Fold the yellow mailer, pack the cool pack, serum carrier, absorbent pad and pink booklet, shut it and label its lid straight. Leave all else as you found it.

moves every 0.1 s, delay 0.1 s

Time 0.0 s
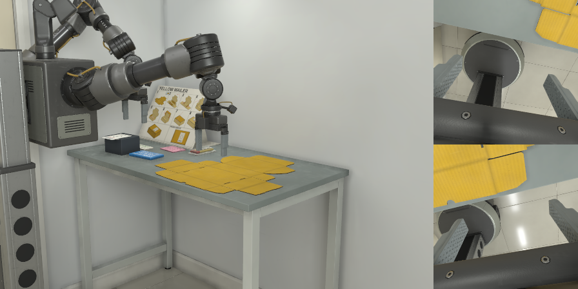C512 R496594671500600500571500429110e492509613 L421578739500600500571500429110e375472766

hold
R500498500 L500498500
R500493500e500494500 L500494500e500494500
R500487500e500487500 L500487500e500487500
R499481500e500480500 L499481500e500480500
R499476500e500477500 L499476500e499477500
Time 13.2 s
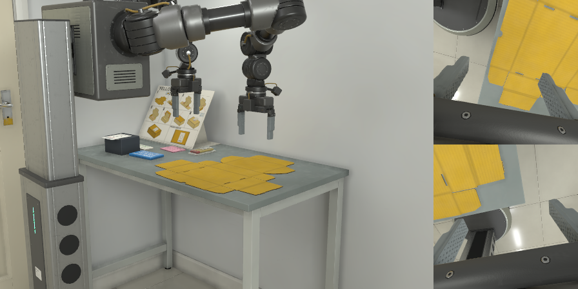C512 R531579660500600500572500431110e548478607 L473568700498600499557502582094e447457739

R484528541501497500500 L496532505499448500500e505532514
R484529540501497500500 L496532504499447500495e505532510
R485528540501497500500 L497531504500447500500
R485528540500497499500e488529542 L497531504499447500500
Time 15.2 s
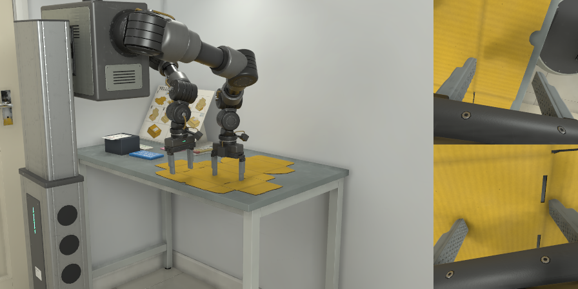C512 R511627711500600500581500441110e521523662 L468620708504600504429505430076e446515752

hold
hold
hold
hold
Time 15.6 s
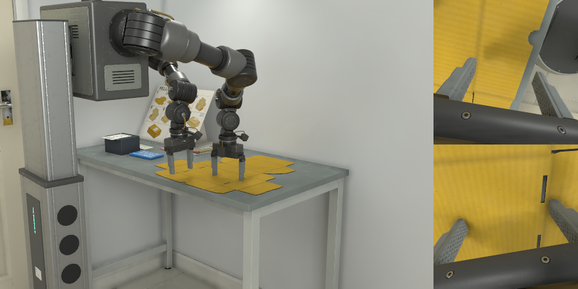C512 R511627711500600501581500441110e520523662 L468620708504600504428506430076e446516752

hold
hold
L503501502
hold
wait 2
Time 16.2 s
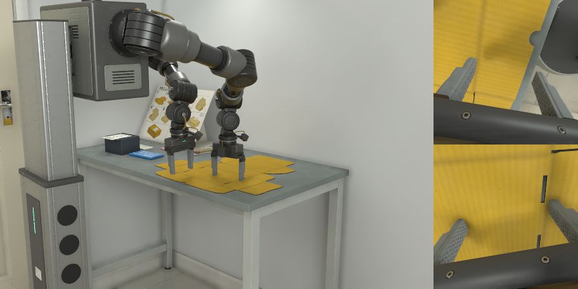C512 R511627711500600500581500441110e520523662 L468620708504600504428506430076e446516752

L502513503
L502524503500499500500
L501523503
L502513502
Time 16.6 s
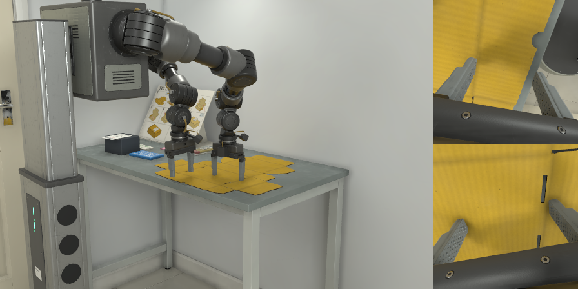C512 R511627711500600500581500441110e520523662 L468624709504600504429506430076e446519751

L505505505
R499513498 L508502507
L509500508500500499500
R498513498 L507498506
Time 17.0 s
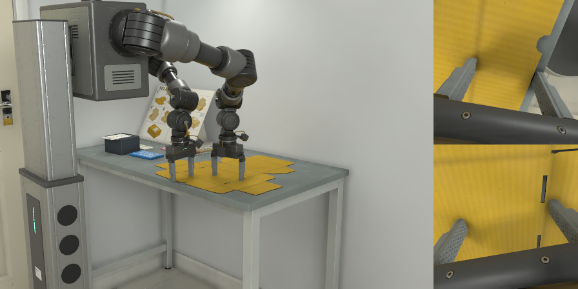C512 R511627711500600501581500441110e520523662 L469627710503600504429505430077e445521751

L507494506
R497513497 L507490506
R497513497499499501500 L508487507
L509484508
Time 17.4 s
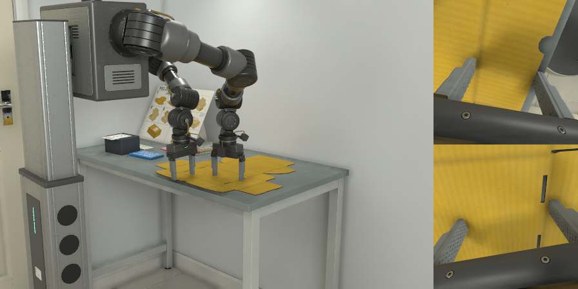C512 R511627711501600501581500441110e521523662 L469625710503600503428504430078e445520752

L511483509
L512484510e502482504
L511488509
hold
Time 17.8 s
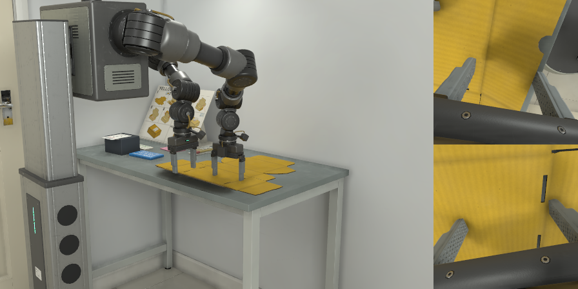C512 R511627711501600501581500441110e521523662 L470619711503600503428504431078e445515754

R498513497 L501504499
L494514493
L492523491
L494526494
